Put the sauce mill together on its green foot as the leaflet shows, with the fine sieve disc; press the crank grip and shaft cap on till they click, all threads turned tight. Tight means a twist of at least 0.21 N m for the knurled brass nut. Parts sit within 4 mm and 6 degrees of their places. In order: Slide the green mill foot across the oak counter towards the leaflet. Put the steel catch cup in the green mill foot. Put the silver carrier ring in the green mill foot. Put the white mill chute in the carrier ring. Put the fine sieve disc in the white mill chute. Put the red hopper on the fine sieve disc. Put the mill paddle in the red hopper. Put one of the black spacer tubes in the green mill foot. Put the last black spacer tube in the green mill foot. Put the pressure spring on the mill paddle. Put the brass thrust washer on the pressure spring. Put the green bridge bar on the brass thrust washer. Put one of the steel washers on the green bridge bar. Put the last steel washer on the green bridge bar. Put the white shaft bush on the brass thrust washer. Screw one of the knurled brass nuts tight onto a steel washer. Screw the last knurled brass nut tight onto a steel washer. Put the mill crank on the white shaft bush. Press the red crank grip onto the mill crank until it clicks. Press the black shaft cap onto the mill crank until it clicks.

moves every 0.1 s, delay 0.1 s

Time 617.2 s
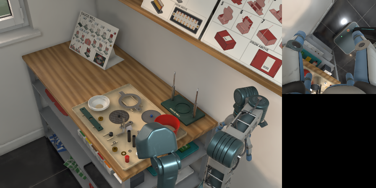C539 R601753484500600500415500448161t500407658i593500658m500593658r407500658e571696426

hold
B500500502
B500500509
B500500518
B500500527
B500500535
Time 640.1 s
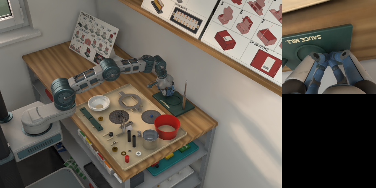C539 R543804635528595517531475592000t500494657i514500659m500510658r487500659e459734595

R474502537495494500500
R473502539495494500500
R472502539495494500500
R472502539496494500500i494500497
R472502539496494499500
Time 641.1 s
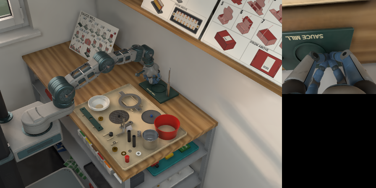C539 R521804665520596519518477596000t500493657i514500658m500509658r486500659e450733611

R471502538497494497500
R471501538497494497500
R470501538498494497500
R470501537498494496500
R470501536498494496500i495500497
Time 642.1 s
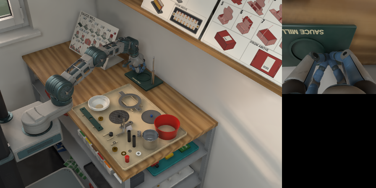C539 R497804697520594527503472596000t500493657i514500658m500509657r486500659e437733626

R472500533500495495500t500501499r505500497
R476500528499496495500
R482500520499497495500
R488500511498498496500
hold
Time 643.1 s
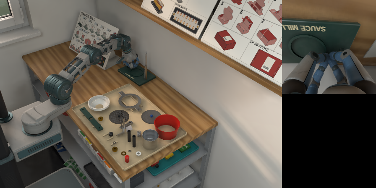C539 R488803708522593529496471596000t500493657i514500658m500509657r486500658e430734632

R510503482496502500500
R508506487497502500500
R503507495
R499505501500500500500
R496503505t500501499i496500498
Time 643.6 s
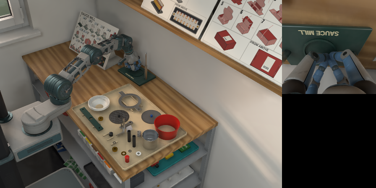C539 R491804702523595523499477597000t500493657i514500658m500509657r486500658e431734631

R494503508501499499500
R490503512501498499500
R487502516501497499500
R484503520502497499500t500501499i498500499
R480504523502496499500
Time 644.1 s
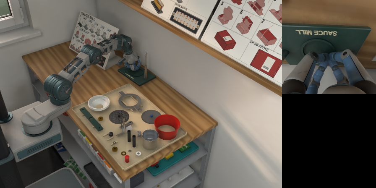C539 R490804703524594524498476597000t500492656i512500656m500509657r486500658e431734631

R484506517501498500500t500501499
R483504518501497499500t500508495i485500491m500484491r517500490
R480503521500496497500t500517490i473500482m500474482r529500481
R478502521t500521487i468500477m500469477r534500476
R481502517497497496500i468500478r533500477
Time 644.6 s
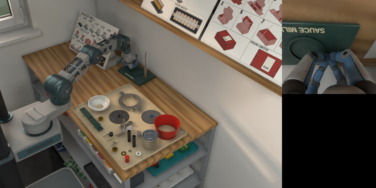C539 R486805710522593531496469595000t500493655i512500656m500508657r488500657e430734632

R488502509497498496500i468500479
R493502504t500520488
R496502502i468500478r533500477
R495502503t500521487
R492502507499499497500t500518489i471500481m500473481r530500480
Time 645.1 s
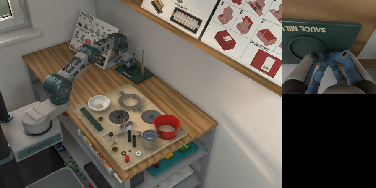C539 R482804714522593531494470595000t500494656i511500657m500507657r488500657e427735635

R490502511t500513493i479500488m500481488r521500487
R487502515500499497500t500507497i488500494m500490494r512500493
R484502518t500502499i496500498m500498498r505500497
R482502519499498497500t500502499r505500497
R481502520t500502499i496500498
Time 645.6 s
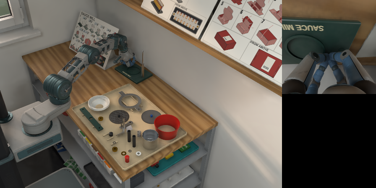C539 R482804716522591534495467594000t500493657i512500657m500509657r487500658e427736635

R484502515498499496500r506500497
R489502508t500502499i496500498
R494500498
R498498489i496500498
R500496483497498497500t500501499
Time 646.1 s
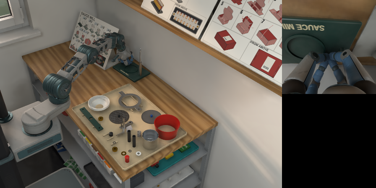C539 R478804720523591534493466594000t500493657i513500657m500510657r486500658e425736637

R502495481496496496500
R503496483494491496500t500509494i484500490m500485491r517500490
R505497484492488497500t500519488i472500481m500474482r529500481
R507498484491486498500t500519488i469500479m500472480r531500479
R504498487491485498500t500519488i469500480m500472480r531500479
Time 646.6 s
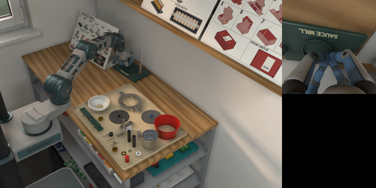C539 R479802711523593529480475595000t500493656i512500657m500508656r488500657e425727632

R502499489491485499500t500499501i499500501m500499501r503500500
R501499489492485499500t500500502i498500501
R501499490492485500500t500500501m500498501r504500500
R501498491493486500500i494500499r506500499
R501499492494488500500t500501499i494500498m500497499r506500498
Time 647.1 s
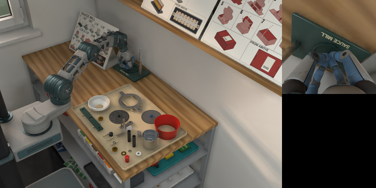C539 R481802704518596521454490588000t500492658i514500659m500510658r486500659e428730632

R501499493496491500500t500504498i493500496m500494497r508500496
Rm500494496r508500495
R500500499499499500500
R500500500
Rt500503498r507500496
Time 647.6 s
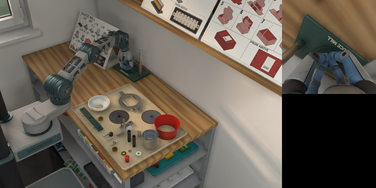C539 R481801701516597517443495582000t500492658i513500659m500509658r487500659e428731632

hold
Rt500502499i498500498m500497498r503500498
Rt500511495i501500500m500500501r501500500
Rt500521492i502500503m500506505r499500503
Rt500529488i507500507m500512508r493500506
Rt500530486i516500509m500514508r483500509
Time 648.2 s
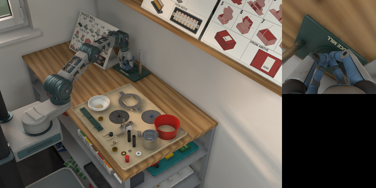C539 R481801701516597517443495582000t500496657i516500659m500512660r485500660e428732632

Rt500523486i512500506m500509504r492500505
Rt500514490i511500504m500500501r499500502
Rt500504496i499500500m500499500r502500500
Rt500496502i500500498m500496498r503500498
Rt500493503i498500488m500492488r504500488
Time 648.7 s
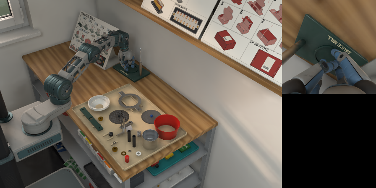C539 R481801702516597517443495582000t500520647i522500666m500531668r476500667e428732632

Rt500487506i499500472m500487470r508500470
Rt500485507i498500463m500493461r502500461
Rt500488506i502500472m500497466r498500468
Rt500492503m500497480r496500481
Rt500493503i505500496m500501491
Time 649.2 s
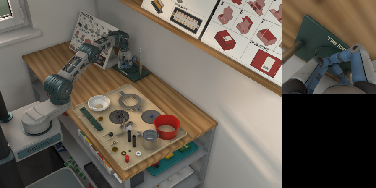C539 R481801701516597517443495582000t500505654i518500633m500521635r482500633e428732632

R500500500t500495502i503500496m500500495r498500497
R500501500t500498502i501500496
R500505497499500502500t500500501
R500508495499501503500
R501510495499501503500
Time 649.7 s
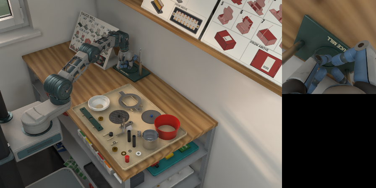C539 R481802701515598516443495582004t500499657i521500626m500522625r479500625e429733632

R500510495499501503500i500500499
R498507496498500503500t500501500m500499500
R496506495497500503500t500501500
R492505494496500503500
R488504492496500504500t500497502
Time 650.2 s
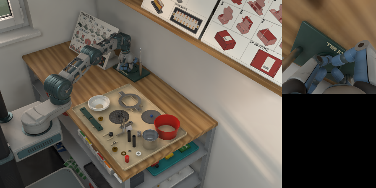C539 R480805698510599513444495583000t500503656i521500624m500521624r479500625e431736632

R486503491495500504500t500495503
R482504487493500505500t500494504
R479505486492499506500
R480505487493499505500t500491505
R481506487494500504500
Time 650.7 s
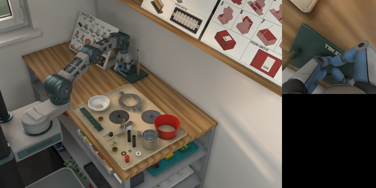C539 R475805694504600506445498583000t500504656i521500624m500521624r479500625e430734632

R480506486495500504500
R480506486t500490505
R478506485t500489505
R477506484
R477506484t500489506
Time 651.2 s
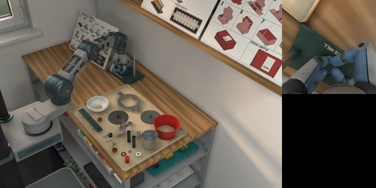C539 R468805690501600502445499584000t500503656i521500624m500521624r479500625e427725630

R479506484t500489506
R481506486t500489506
R485507489t500489505
hold
hold
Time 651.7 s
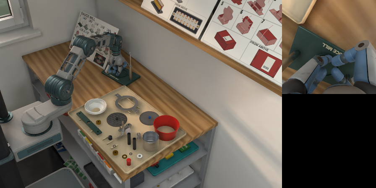C539 R461805685502600502445499583001t500501658i521500624m500521624r479500625e424716626

Rt500490504
hold
R496506498498502502500
R498504502498505502500
R500502506498508501500t500490505
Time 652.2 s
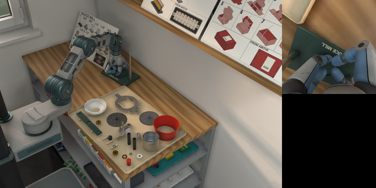C539 R461805686501600501447499585003t500499658i521500624m500521624r479500625e424717627

R502501508499510501500t500492504
R502501510500513500500
R500503511500516500500
R497503512500518500500
R495504512500518500500
